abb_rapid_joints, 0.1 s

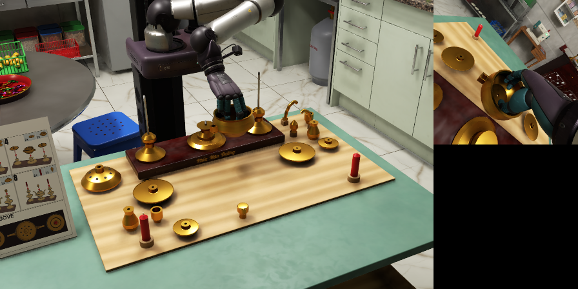R joints -67 83 -88 127 -54 -70 97, 499 47 148, 9 -5 -99, 98 21 8, 42, tips 17 30 123, 24 94 125, 7 81 127, -10 40 67, -22 40 59. Torso joints 726. Base. Camera 1672 -467 809, -80 32 -50, 39 92 -3
MoveAbsJ [-66.8,83.1,-87.7,127.1,-53.6,-70.5,97.5], vmax, fine, tool0;
g_MoveTo 42.4;
Set_thumb [16.5,30.1,123.1];
Set_index [23.6,94.2,125.3];
Set_middle [6.5,80.8,126.9];
Set_ring [-9.8,40.0,66.5];
Set_little [-21.6,39.6,59.3];
Set_torso [725.7];
Set_base [0.0,0.0,0.0];

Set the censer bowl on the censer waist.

MoveAbsJ [-70.2,80.5,-92.6,136.4,-58.1,-71.6,97.6], vmax, fine, tool0;
g_MoveTo 96.0;
Set_thumb [17.1,-10.5,120.4];
Set_index [24.5,106.8,122.2];
Set_middle [4.6,121.3,118.0];
Set_ring [-9.8,40.0,66.7];
Set_little [-21.5,39.0,58.8];
Set_base [-0.2,0.1,0.0];
